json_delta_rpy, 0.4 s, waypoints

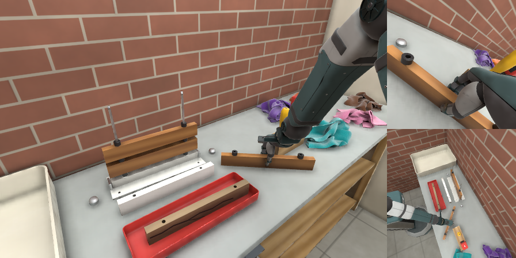R 562 -231 33, 6 8 -99, 82 -57 0, 19, tips 15 30 125, 24 64 126, 6 64 126. Base. Camera 105 299 527, 79 -39 -48, -46 -89 -3

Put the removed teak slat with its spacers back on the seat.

{"arm": {"position": {"x": -0.3, "y": 0.3, "z": 22.7}, "grip": 0.01, "thumb": {"thumb_x": 4.0, "thumb_y": 33.0, "thumb_z": -14.5}, "index": {"index_x": -3.2, "index_y": -18.6, "index_z": -7.4}, "middle": {"middle_x": -1.0, "middle_y": -15.2, "middle_z": -7.7}}}
